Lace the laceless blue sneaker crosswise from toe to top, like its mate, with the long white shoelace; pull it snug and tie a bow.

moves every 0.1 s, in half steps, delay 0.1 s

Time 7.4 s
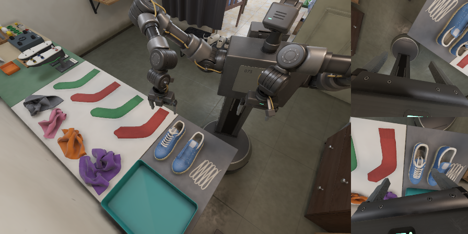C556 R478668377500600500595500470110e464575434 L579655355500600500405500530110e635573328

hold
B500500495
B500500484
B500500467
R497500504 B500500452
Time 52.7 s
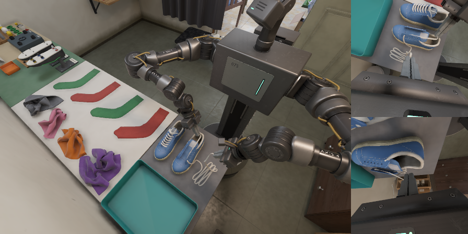C556 R522699357536584459560513579001e446628418 L535676320454585525552504585001e620606274

L417494513516514505500
L410514512518506500500
L410530512516502496500
L413536514513500496500
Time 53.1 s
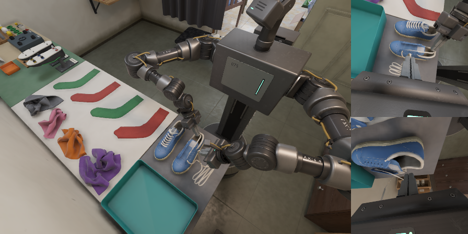C556 R522699357536584459560513579001e446628418 L519675322454580539560496580001e612609275

L421538517509500496500
L425540520507500496500
L429540520506500495500e426526530
L431542519509498491500e424524536
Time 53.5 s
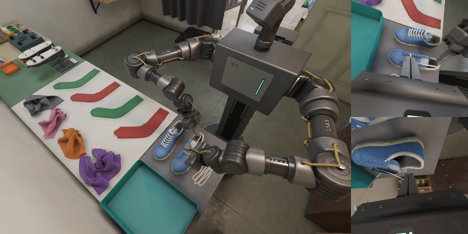C556 R522699357536584459560513579001e446628418 L503683325457578545561489579001e596616279

L433538518510498488500
L436540516513500485500
L442540513512500487500
L450542512511500490500
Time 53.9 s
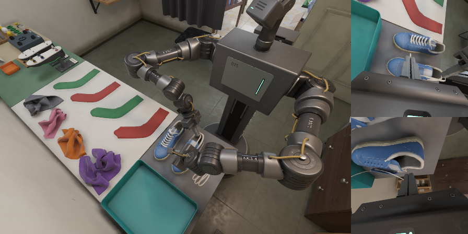C556 R522699357536584459559513579001e446628418 L490691328463578550559478578001e580621287

L460546509507500492500
L470548508504500496500
L482542509
L496532511
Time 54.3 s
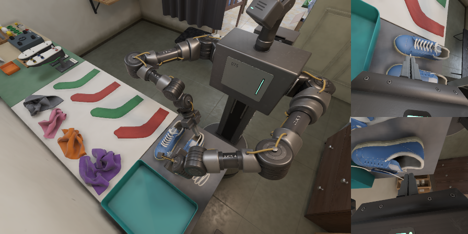C556 R522699357536584459560513579001e446628418 L483700330467577554558471576001e569627296

L511512517500500500500
L522494522
L530480525
L530474525
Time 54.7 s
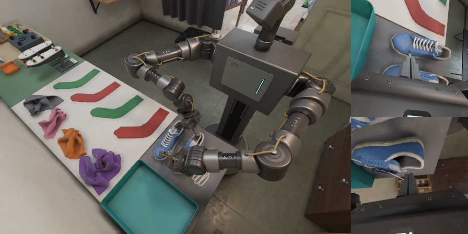C556 R522699357536584459559513579001e446628418 L485702334467577554558471576001e570630295

L525476519
L518482513
L510490506
hold
